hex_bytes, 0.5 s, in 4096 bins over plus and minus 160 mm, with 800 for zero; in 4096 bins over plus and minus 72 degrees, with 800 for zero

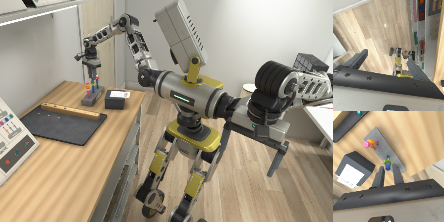R -394 594 1309, 0 100 0, -86 0 52, 23. L 231 367 418, 0 100 0, -81 0 58, 110. Base. Camera 742, 5 52 85, 99 -10 0

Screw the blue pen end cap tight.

8028027FB8017FE181CAC800800800800800800000800800800
